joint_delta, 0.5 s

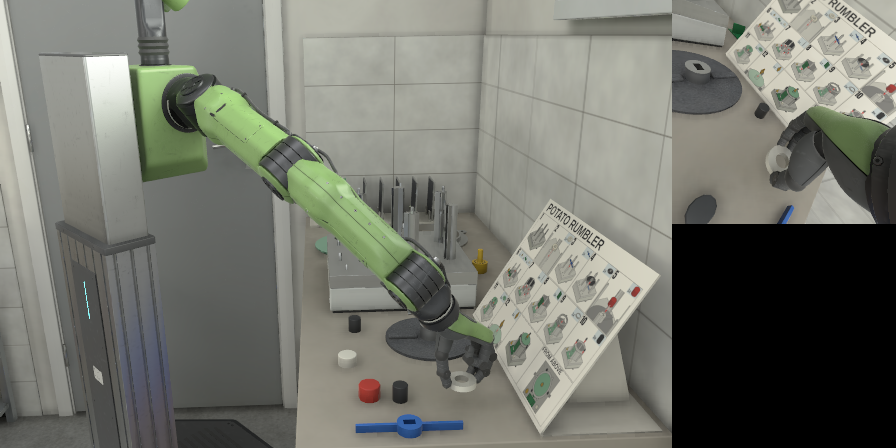R joints -51 75 30 48 90, 141 -767 814, 0 0 -100, 95 -33 0, 38, tips 15 19 124, 24 72 125, 6 73 125, -10 42 56. Torso joints 680. Base. Camera -621 -1273 1360, 66 69 -30, 72 -69 -2

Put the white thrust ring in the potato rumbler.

R506527528507484486t502522495i499489498m501489497r500500500 T503 B500500500
